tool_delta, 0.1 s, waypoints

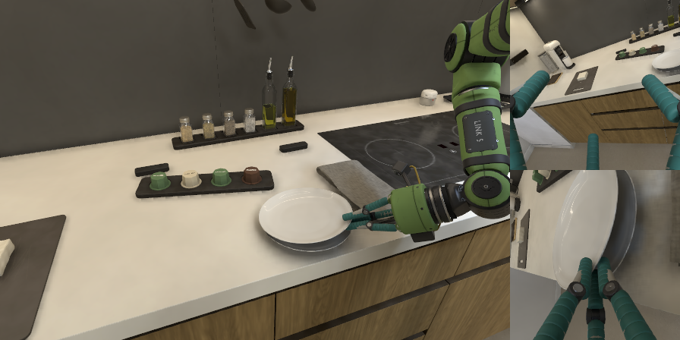R 187 401 462, -78 52 35, 59 42 68, 8. L 113 70 -105, -56 9 83, 83 -5 56, 102. Camera 448, -1 51 86, 100 2 0

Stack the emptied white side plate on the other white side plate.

R497502503498496500492 L499501499
